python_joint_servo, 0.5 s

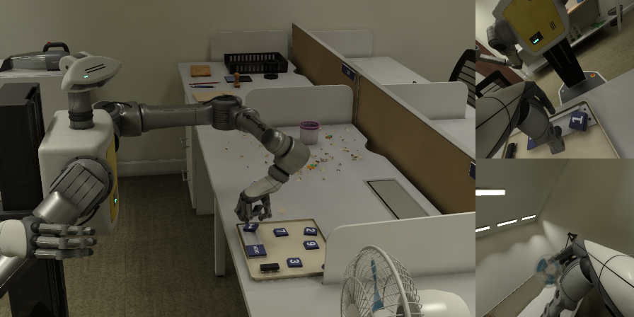R joints -43 29 106 118 -67 64 -137, 110 -596 355, 95 26 -18, 31 -90 31, 104, tips 9 -10 133, 25 112 135, 7 113 135, -11 113 131. L joints 88 26 -71 87 128 -92 -90, 523 -47 59, 0 0 -100, 98 20 0, 14, tips 16 -29 122, 17 -73 124, 7 -47 80, -11 -43 71. Torso joints 527. Base. Camera 266 -1633 920, 12 92 -38, 99 -13 1
right.servo_j([-0.747, 0.514, 1.859, 2.060, -1.172, 1.113, -2.395])
right.gripper.move(0.104)
right.move_thumb(0.009, -0.010, 0.133)
right.move_index(0.025, 0.112, 0.135)
right.move_middle(0.007, 0.113, 0.135)
right.move_ring(-0.011, 0.113, 0.131)
left.servo_j([1.534, 0.462, -1.233, 1.511, 2.227, -1.612, -1.565])
left.gripper.move(0.014)
left.move_thumb(0.016, -0.029, 0.122)
left.move_index(0.017, -0.073, 0.124)
left.move_middle(0.007, -0.047, 0.080)
left.move_ring(-0.011, -0.043, 0.071)
torso.move(0.527)
base.move(0.000, 0.000, 0.000)

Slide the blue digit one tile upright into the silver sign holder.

right.servo_j([-0.747, 0.514, 1.860, 2.061, -1.171, 1.113, -2.395])
left.servo_j([1.563, 0.410, -1.212, 1.442, 2.232, -1.637, -1.558])
left.gripper.move(0.019)
left.move_thumb(0.016, -0.026, 0.122)
left.move_index(0.017, -0.075, 0.124)
left.move_ring(-0.011, -0.043, 0.072)
